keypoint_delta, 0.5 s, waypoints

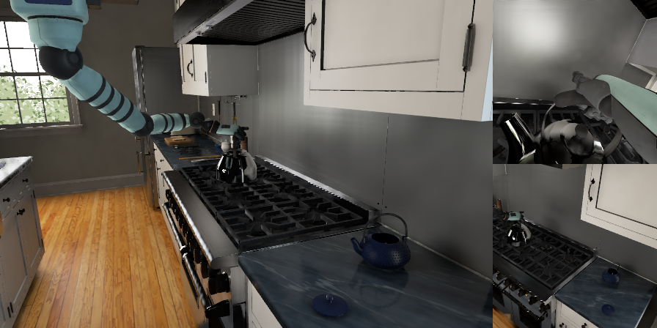R -30 271 1588, 47 84 26, 88 -43 -21, 0, tips 55 100 78, 22 47 80, 5 42 68, -12 45 69, -29 49 75. Base. Camera 516, -1 23 97, 100 2 0

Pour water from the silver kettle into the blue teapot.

R502495501496502497497503497t501500499i500498496m500501496r500500497l500498498 B541353501
